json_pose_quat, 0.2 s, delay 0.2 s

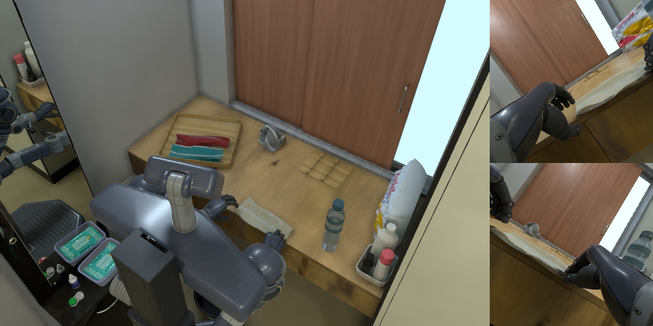R 427 -33 808, 75 19 -64, 64 7 77, 0, tips 15 40 126, 22 52 126, 4 54 126, -13 49 122, -27 49 110. L 422 174 821, 64 -18 -75, -75 8 -66, 43, tips 15 -18 124, 21 -76 125, 4 -76 125, -13 -76 122, -27 -78 109. Base. Camera -418 -543 2235, 55 42 -72, 60 -80 -1
{"right": {"position": [0.427, -0.033, 0.808], "rotation": [0.245, 0.587, 0.688, 0.349], "gripper": 0.000, "thumb": [0.015, 0.040, 0.126], "index": [0.022, 0.052, 0.126], "middle": [0.004, 0.054, 0.126], "ring": [-0.013, 0.049, 0.122], "little": [-0.027, 0.049, 0.110]}, "left": {"position": [0.422, 0.174, 0.821], "rotation": [0.196, -0.610, 0.709, -0.294], "gripper": 0.043, "thumb": [0.015, -0.018, 0.124], "index": [0.021, -0.076, 0.125], "middle": [0.004, -0.076, 0.125], "ring": [-0.013, -0.076, 0.122], "little": [-0.027, -0.078, 0.109]}, "base": [0.000, 0.000, 0.000]}

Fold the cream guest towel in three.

{"right": {"position": [0.428, -0.034, 0.805], "rotation": [0.242, 0.589, 0.688, 0.348], "thumb": [0.018, 0.075, 0.111], "index": [0.019, 0.034, 0.119], "middle": [0.005, 0.045, 0.122], "ring": [-0.012, 0.045, 0.120]}, "left": {"position": [0.426, 0.149, 0.809], "rotation": [0.205, -0.606, 0.706, -0.304], "thumb": [0.016, -0.018, 0.124], "index": [0.021, -0.075, 0.125], "middle": [0.004, -0.075, 0.125]}, "base": [0.000, 0.000, -0.001]}
